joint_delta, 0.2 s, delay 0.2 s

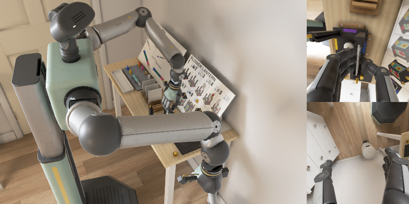R joints -5 127 -3 105 -70 33 22, 413 -531 354, 0 0 -100, 0 100 0, 126, tips 0 -75 145, 23 74 147, 0 74 147, -23 74 147. L joints 101 23 -124 97 -60 14 -6, 500 128 118, -13 -3 -99, 97 20 -13, 3, tips 0 12 145, 23 -9 146, 0 -9 147, -23 -9 147. Torso joints 759. Base. Camera 135 -968 1209, 18 72 -67, 97 -24 0

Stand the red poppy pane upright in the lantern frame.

R500500500500500500500500 L500500500500500500500518t500509500i500491500m500491500r500491500 B500500500
